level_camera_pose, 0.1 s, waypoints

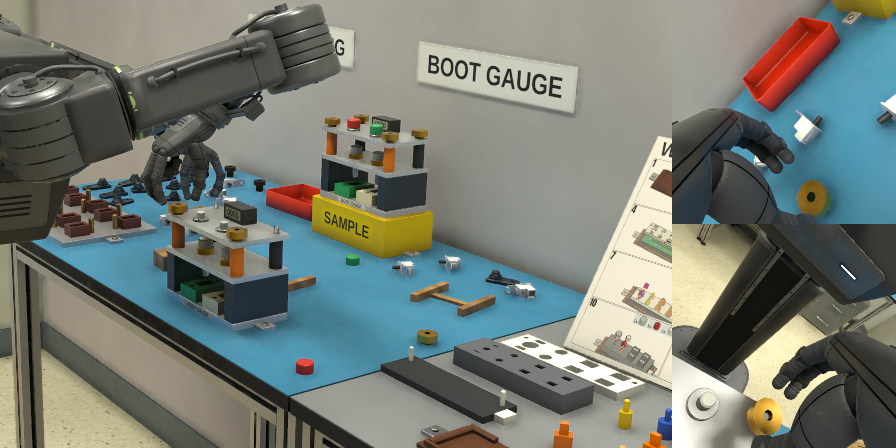R -213 396 1560, 0 100 0, -89 0 -45, 38, tips 13 14 104, 20 65 105, 6 65 105, -8 33 56, -18 33 50. L -232 506 2017, 0 100 0, -82 0 -58, 42, tips 12 -12 104, 19 -66 105, 5 -67 105, -8 -34 55, -18 -33 50. Base. Camera 549, 1 27 96, 100 -4 0
R447599640500600500411500455038t500500500i500500500m500500500r500500500l500500500 L442626754500600500418500442042t500500500i500500500m500500500r500500500l500500500 B500500500

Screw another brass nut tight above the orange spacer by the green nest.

R447599640500600500411500455039t500499500 L442627754500600500418500443042l500500499 B500500499
